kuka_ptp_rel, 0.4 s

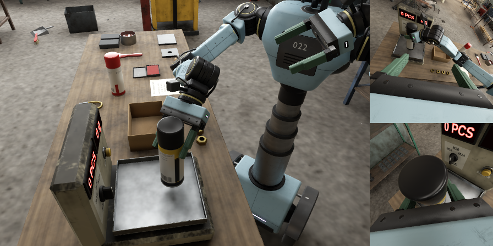R joints 65 18 -47 86 -154 79 38, 665 -113 241, 78 8 -62, 11 -99 0, 66. L joints 71 20 -25 126 -108 98 37, 393 36 433, 48 -71 -51, -76 -62 16, 110. Torso joints 278. Camera 1009 189 705, -62 -46 -64, -60 80 0

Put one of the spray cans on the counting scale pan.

R: PTP_REL {A1 2.00, A2 -2.62, A3 -8.76, A4 -8.42, A5 -0.15, A6 -8.73, A7 4.70}
R: GRIP(59.8)
L: PTP_REL {A1 -0.01, A2 0.03, A3 0.04, A4 0.05, A5 0.03, A6 0.01, A7 0.02}
